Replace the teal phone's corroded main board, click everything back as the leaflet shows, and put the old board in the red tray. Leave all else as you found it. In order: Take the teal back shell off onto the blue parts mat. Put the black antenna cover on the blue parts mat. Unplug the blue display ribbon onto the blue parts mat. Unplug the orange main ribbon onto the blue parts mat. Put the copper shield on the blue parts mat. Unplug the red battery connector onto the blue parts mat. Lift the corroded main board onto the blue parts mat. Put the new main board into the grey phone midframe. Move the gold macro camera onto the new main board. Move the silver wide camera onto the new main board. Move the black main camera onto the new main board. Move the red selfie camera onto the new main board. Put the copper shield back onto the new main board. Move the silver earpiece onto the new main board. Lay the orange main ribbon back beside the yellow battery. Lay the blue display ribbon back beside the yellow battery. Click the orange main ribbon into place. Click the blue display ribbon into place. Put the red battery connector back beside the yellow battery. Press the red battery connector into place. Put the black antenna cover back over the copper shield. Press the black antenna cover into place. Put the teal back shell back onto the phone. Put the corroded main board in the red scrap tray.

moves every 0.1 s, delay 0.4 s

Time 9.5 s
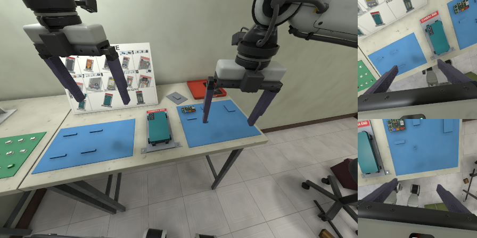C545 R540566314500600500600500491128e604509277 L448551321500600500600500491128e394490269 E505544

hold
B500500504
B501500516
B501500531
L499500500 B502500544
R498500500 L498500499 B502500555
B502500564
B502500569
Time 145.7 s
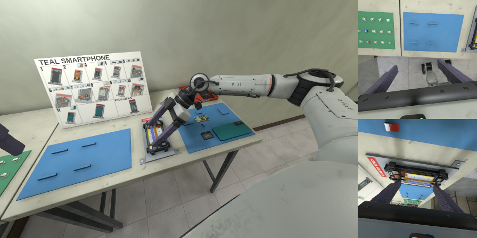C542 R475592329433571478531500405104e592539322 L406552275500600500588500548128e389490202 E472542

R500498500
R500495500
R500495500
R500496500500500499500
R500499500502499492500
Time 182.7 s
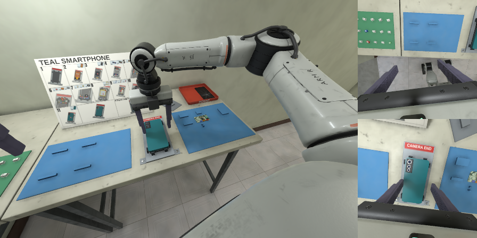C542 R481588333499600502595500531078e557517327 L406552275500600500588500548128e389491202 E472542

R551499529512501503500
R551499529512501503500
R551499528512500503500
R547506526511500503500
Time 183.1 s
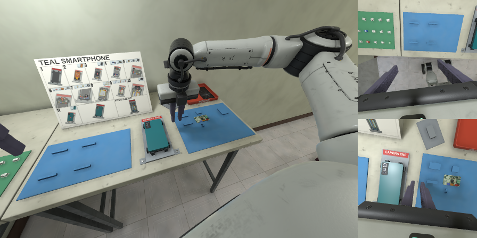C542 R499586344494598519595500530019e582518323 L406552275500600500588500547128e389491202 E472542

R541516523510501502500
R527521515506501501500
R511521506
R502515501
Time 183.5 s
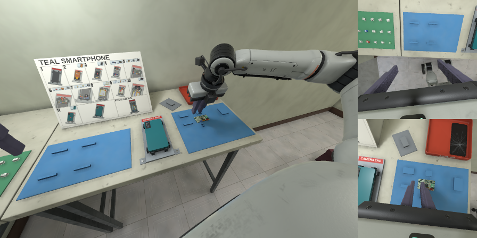C542 R525585358487591539595501530019e606526311 L406552275500600500588500548128e389491202 E472542

hold
hold
R500503499501499500500
R500507499
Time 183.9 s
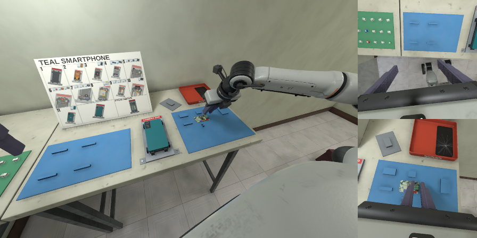C542 R537593365485587547596500529019e616533303 L406552275500600500588500548128e389491202 E472542

R501508500500499500500
R501506500
R500504500
hold
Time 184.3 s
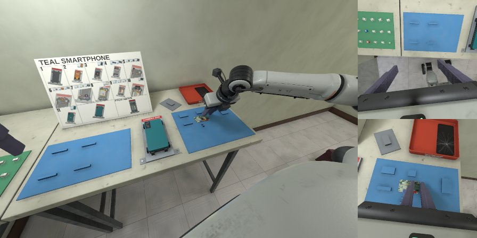C542 R537595365485587548595500530019e616533303 L406552275500600500588500548128e389490202 E472542

hold
hold
R500500500500500500497
hold
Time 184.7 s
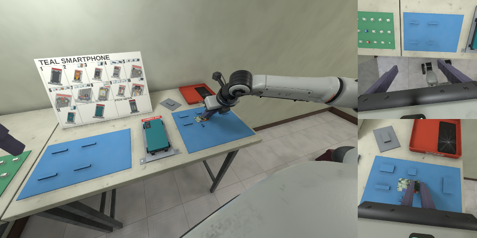C542 R537598365485586548595500531019e616534302 L406552275500600500588500548128e389490202 E472542

hold
R500500500500500500497
hold
R500500500500500500497
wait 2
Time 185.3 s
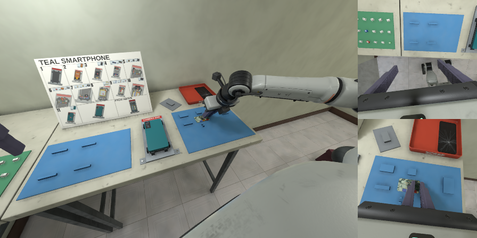C542 R537598365485586548595500531016e616534302 L406552275500600500588500548128e389490202 E472542

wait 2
R500498500500500500494
R500495500500500500494
R500493500500500500494
R500490500
R500483502
R499476506
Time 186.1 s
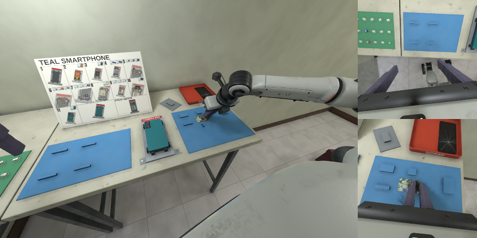C542 R537598365485586548595500531012e616534302 L406552275500600500588500548128e389490202 E472542

R497476520e492489508
R495481534500501500500
R494490543
R494498546500501500500
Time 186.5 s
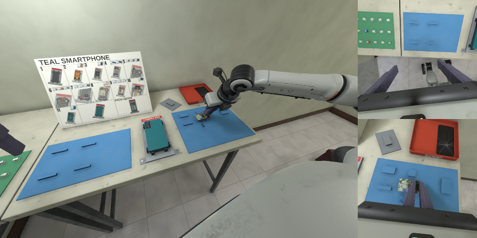C542 R537593365485586548595500531012e616533302 L406552275500600500588500548128e389490202 E472542

R495500548
R494500548501501500500
R494500548e472493518
R494501547501501500500
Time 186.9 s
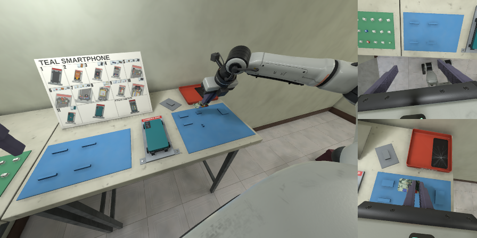C542 R536585376485587547595500530012e610529308 L406552275500600500588500547128e389491202 E472542

R495503545
R495508540501501500500
R497513527502501500500
R499515513
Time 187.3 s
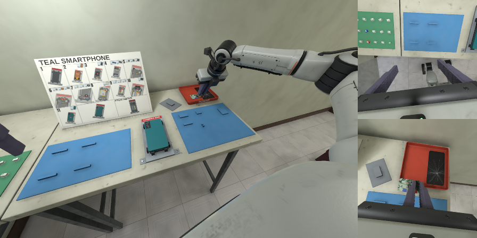C542 R533585399486587547596500529012e598526317 L406552275500600500588500548128e389490202 E472542

R501510505
R500504501
hold
hold
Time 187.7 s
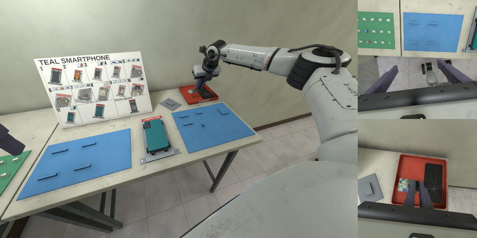C542 R531588416486587547596500528012e585527324 L406552275500600500588500548128e390490202 E472542

hold
R501507500
R502514501
R501515501500501500500
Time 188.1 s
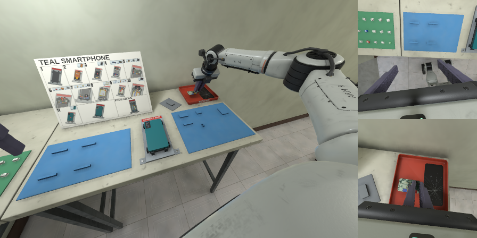C542 R531591417486586548596500527012e585528324 L406552275500600500588500548128e389490202 E472542

R500513500
R500509499
R500507500
hold
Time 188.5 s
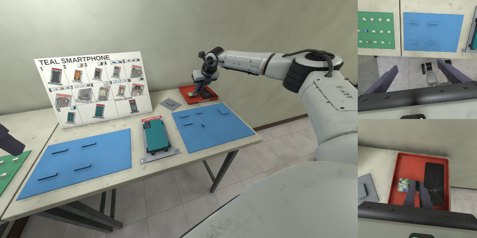C542 R531594417486586548596500527012e585529324 L406552275500600500588500548128e389490202 E472542

hold
hold
hold
R500501500499500500510
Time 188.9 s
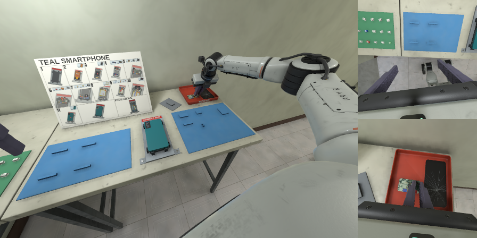C542 R531598417487586548596500527012e585531324 L406552275500600500588500548128e389490202 E472542

hold
R500501500500500500500
hold
R500501500
hold
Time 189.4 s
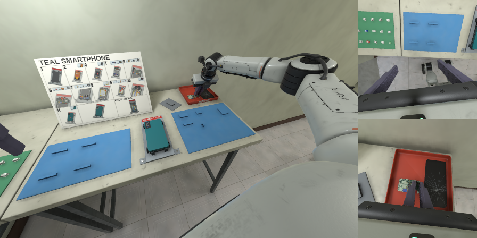C542 R531598417487587548596500527012e584531325 L406552275500600500588500548128e389490202 E472542

R500499500
R500496500
R500491500
R500487500
R500485500
R500484500
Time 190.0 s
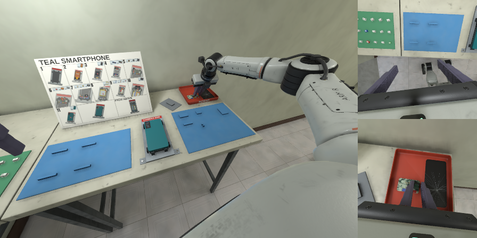C542 R531598417487587548596500527022e585531324 L406552275500600500588500548128e389490202 E472542

R500487500
R500494500
hold
hold
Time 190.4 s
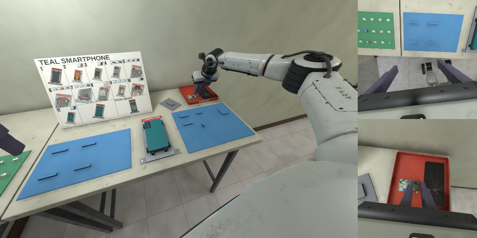C542 R531593417487587548596500527022e585529324 L406552275500600500588500548128e389490202 E472542

R501485497500500500540
R503470491500500500540
R509466475500500500540
R514470458500500500540e537489480
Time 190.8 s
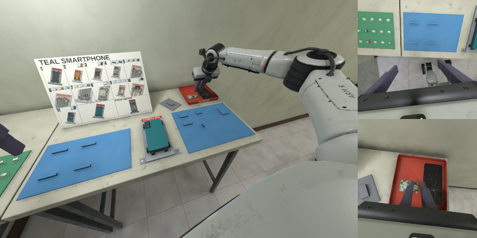C542 R531590417487587548596500527022e585528324 L406552275500600500588500548128e389490202 E472542

R517474449500500500540e541492475
R517477447499500500540
R517478448498500500538
R516480451
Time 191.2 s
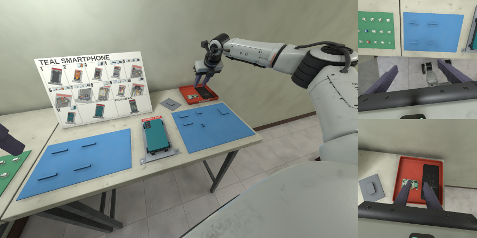C542 R533579411487587548596500527051e590524321 L406552275500600500588500548128e390490202 E472542

R513485461499500500500
R508490474
R504496487
hold
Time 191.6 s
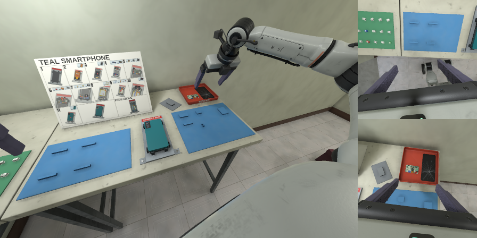C542 R540568389487586549596500527128e607523310 L406552275500600500588500548128e389491202 E472542

hold
R500500500
hold
hold
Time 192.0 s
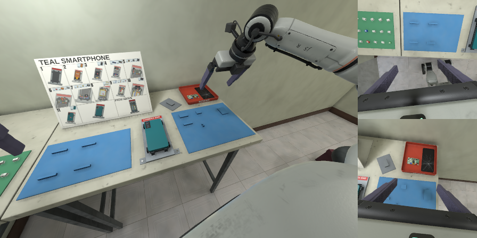C542 R544563377486586549596500527128e614526304 L406552275500600500588500548128e389490202 E472542

hold
hold
hold
hold
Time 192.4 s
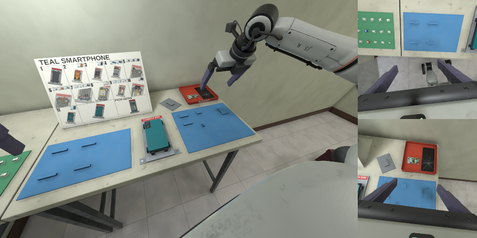C542 R544563376487587548596500527128e614526304 L406552275500600500588500548128e389490202 E472542

hold
hold
hold
hold
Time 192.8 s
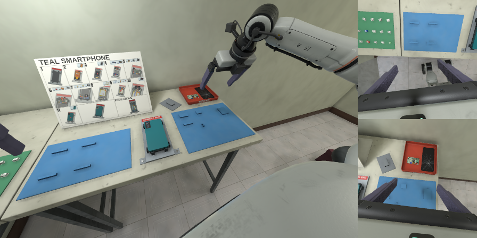C542 R544563376487587548596500527128e614526304 L406552275500600500588500547128e389490202 E472542

hold
